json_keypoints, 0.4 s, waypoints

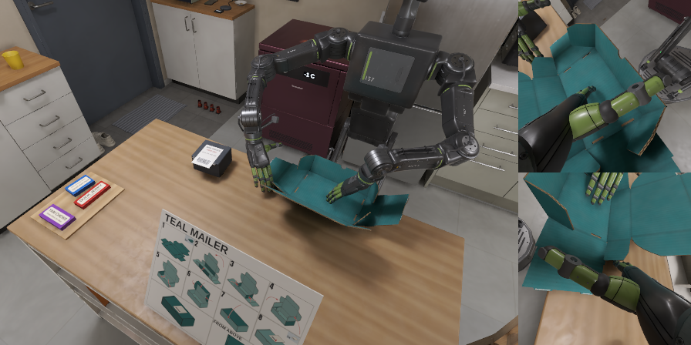R 554 -296 888, -6 -29 -95, 46 84 -29, 96, tips 123 19 41, 25 143 98, 5 153 101, -18 145 97, -38 123 85. L 501 94 888, -6 44 -90, 3 90 44, 96, tips 123 -19 41, 26 -143 97, 4 -154 100, -18 -145 97, -38 -123 85. Base. Camera 1264 100 1702, -62 -33 -71, -50 87 3
{"right": {"points": [561.1, -260.7, 1002.4, 527.3, -344.6, 904.5, 580.2, -246.9, 871.2], "thumb": [123.2, 19.0, 41.2], "index": [25.4, 142.7, 98.3], "middle": [4.7, 152.9, 101.4], "ring": [-17.8, 144.8, 97.1], "little": [-38.3, 123.1, 84.5]}, "left": {"points": [508.3, 42.0, 996.1, 503.0, 146.7, 913.7, 499.2, 42.3, 863.1], "thumb": [123.3, -18.9, 41.1], "index": [26.5, -143.3, 96.8], "middle": [3.6, -154.3, 100.3], "ring": [-17.5, -144.7, 97.2], "little": [-38.0, -123.4, 84.7]}, "base": [0.0, 0.0, 0.000]}

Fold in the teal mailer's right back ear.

{"right": {"points": [510.9, -220.9, 1031.6, 477.0, -304.6, 933.6, 529.9, -206.8, 900.5], "index": [31.1, 148.5, 89.0], "middle": [4.7, 153.0, 101.4], "ring": [-17.8, 144.8, 97.2], "little": [-38.3, 123.0, 84.6]}, "left": {"points": [509.4, 38.8, 983.2, 501.1, 149.6, 909.6, 498.8, 49.6, 850.8], "thumb": [123.8, -18.9, 41.2], "index": [25.7, -143.1, 96.7], "middle": [-2.2, -147.9, 107.9], "ring": [-17.2, -145.1, 97.1], "little": [-37.9, -123.5, 84.3]}, "base": [0.3, 0.0, 0.000]}
